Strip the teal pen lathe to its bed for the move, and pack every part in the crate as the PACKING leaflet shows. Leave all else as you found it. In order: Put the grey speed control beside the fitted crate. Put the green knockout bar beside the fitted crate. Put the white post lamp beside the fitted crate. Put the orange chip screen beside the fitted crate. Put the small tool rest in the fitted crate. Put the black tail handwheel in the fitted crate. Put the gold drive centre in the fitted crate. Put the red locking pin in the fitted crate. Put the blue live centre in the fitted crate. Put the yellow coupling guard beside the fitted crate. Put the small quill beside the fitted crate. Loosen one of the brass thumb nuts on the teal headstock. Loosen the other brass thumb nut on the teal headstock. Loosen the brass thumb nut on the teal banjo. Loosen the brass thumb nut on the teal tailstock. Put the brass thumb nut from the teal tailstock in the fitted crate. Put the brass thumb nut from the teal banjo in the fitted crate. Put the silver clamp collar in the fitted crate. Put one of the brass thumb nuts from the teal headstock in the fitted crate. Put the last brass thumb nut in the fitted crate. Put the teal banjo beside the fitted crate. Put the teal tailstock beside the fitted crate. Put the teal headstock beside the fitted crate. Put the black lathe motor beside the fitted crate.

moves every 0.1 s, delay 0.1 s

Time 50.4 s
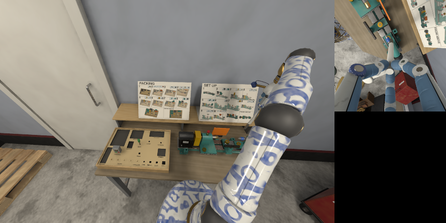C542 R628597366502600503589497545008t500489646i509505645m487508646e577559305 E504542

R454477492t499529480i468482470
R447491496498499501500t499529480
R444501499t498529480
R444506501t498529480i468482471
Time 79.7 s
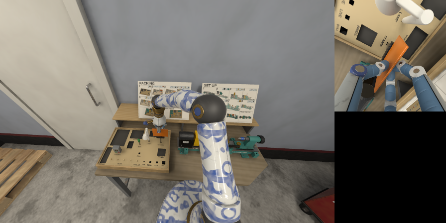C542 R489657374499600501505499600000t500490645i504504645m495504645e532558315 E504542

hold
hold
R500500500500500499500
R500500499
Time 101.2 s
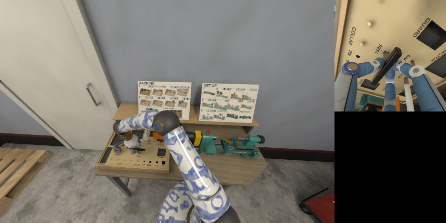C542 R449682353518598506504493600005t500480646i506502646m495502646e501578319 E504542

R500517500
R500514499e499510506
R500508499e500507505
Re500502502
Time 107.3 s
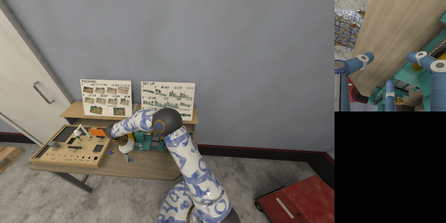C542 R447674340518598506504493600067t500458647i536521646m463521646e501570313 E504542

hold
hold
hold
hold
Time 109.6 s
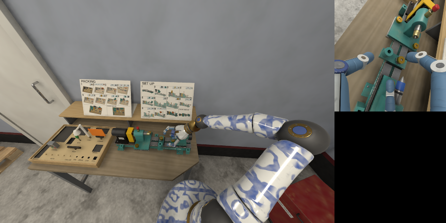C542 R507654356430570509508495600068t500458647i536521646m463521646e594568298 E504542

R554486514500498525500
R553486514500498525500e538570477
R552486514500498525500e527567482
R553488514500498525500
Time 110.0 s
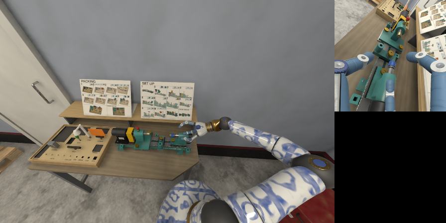C542 R531646362408537508507497600068t500458647i536521646m463521646e620603285 E504542

R552496514500498525500
R549508513500498524500
R539527510499498519500
R526543506499499513500
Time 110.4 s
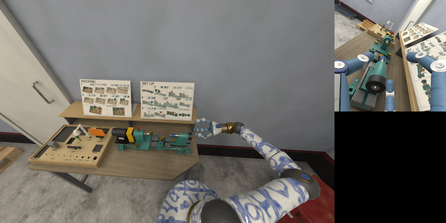C542 R551648368400506506506499600068t500458647i536521646m463521646e621625285 E504542

R512549503500499507500e491543510
R503546501
R499535500
R499523500
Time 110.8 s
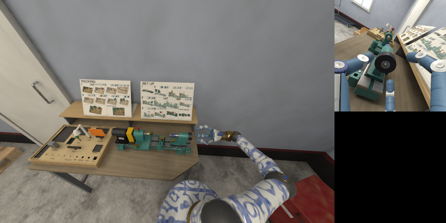C542 R555664368400499505505499600068t500458647i536521646m463521646e619638288 E504542

R500512500
hold
hold
hold
R492498500500501500500
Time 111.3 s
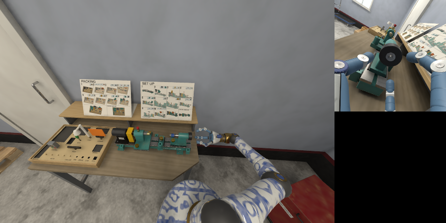C542 R555669368400500505505499600068t500458647i536521646m463521646e617640289 E504542

R484498500
R481498500500502500500
R482499501
R485499501
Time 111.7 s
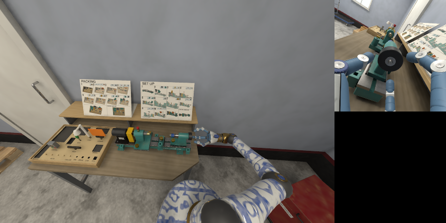C542 R549668368400500507507499600068t500458647i536521646m463521646e618640288 E504542

R488499501
R493499501
R497500500
hold
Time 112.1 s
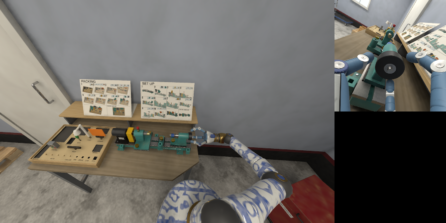C542 R544668369400500507507500600068t500458647i536521646m463521646e618640289 E504542

Rt500503500i498499500m502499500
Rt500505500i496498500m504498500
Rt500505500m504498500
Rt500505500i496498500m504498500
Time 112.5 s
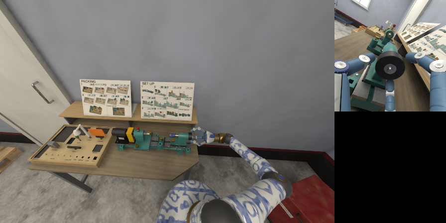C542 R544668369400500507507499600062t500462647i534520646m466520646e618640288 E504542

Rt500505500i496498500m504498500
Rt500505500i496498500m504498500
Rt500502500i496498500m501500500
Rt500499500i496498500
Rt500507498i493496498m509495498
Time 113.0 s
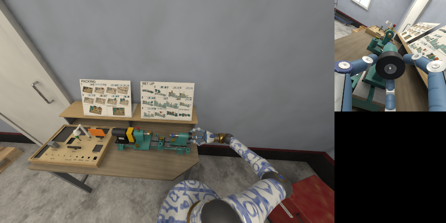C542 R544668369400500507507499600054t500466647i530517647m468519647e618640288 E504542

Rt500521492i478487490m525485489
Rt500532485i465480479m537478478
Rt500533484i462478476m540476475
Ri463479476m539476475
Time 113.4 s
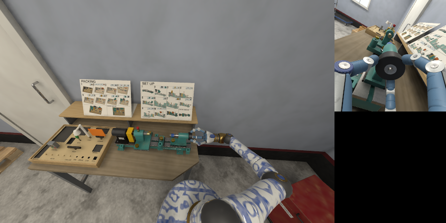C542 R544668369400500507507499600048t500469646i528515645m471518646e618640288 E504542

hold
Ri463480477
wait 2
R501500500
R502500500
R503500500
R504500500
R511500499i462481476m538475475
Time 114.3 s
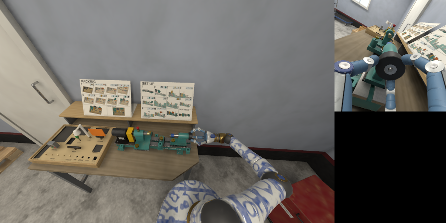C542 R545668369400500507507499600048t500469646i527515645m471518646e618640288 E504542

R518500498e501503496
R519500498e501503497
R516500499
R509500500
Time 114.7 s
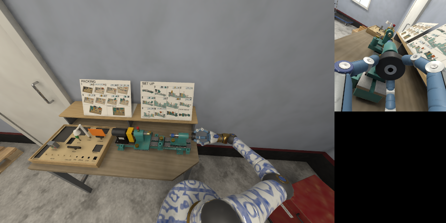C542 R551668368400500507507499600048t500469646i526516645m470518646e618640287 E504542

hold
R500500500500500501500i464480478
hold
R500497500t500529486i466482480m536476478
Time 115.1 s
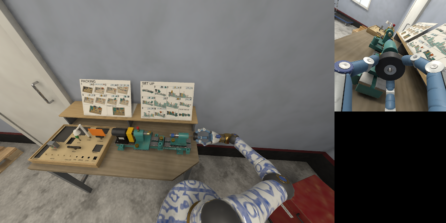C542 R553668368400499507507500600048t500469646i526516645m470518646e618641287 E504542

R500488500t500526489i470484484m532478482
R500476500t500523491i473486487m530480485
R500462500t500522491i475487488m528482486
R500452500t500520493i477488490m526483488
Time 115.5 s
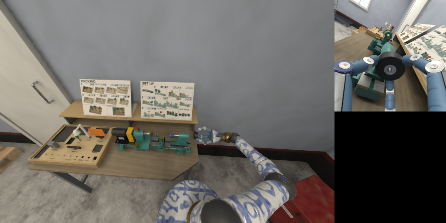C542 R553663368400499508508500600049t500469646i526516645m469517646e619638286 E504542

R500451499t500519493i478488490m525483488
R499456499i479488491m525484489e504479495
R499467500t500518493i480489491m524485489e502487497
R500478500t500518494i480489492m524485490
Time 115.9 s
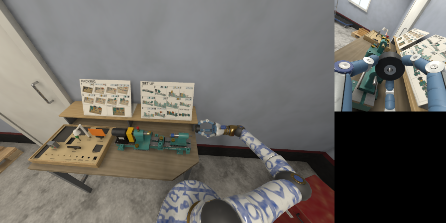C542 R553643368400500508508500600049t500469646i526516645m469517646e621627284 E504542

R500489500
Ri481489492
Rm523486490
hold
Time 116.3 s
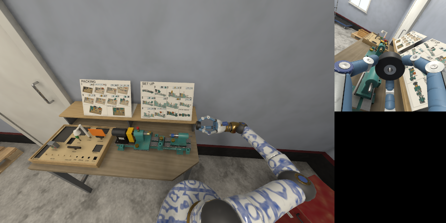C542 R553638368400499507507500600049t500468646i526516645m469517646e622625284 E504542

hold
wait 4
B500502500
B500508500
R500500500 B500518500
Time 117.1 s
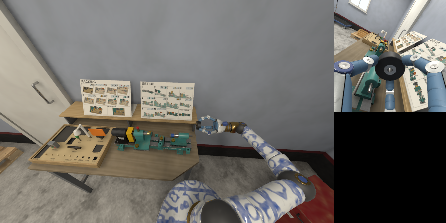C542 R553638368400499507507500600049t500468646i526516645m469517646e622625284 E504542

B500527500
B500536500
B500543500
B500549500
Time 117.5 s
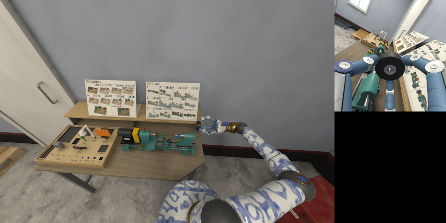C542 R553638368400499507507500600049t500468646i526516645m469517646e624625284 E504542

B500553500
Rt499517494i482489493 B500557500
B500559500
B500558500
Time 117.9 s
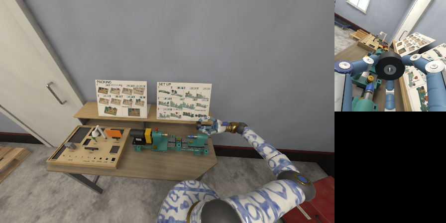C542 R553638368400499507507500600049t500468646i527516646m469517646e622625284 E504542

B500557500
B500554500
B500549500
B500543500
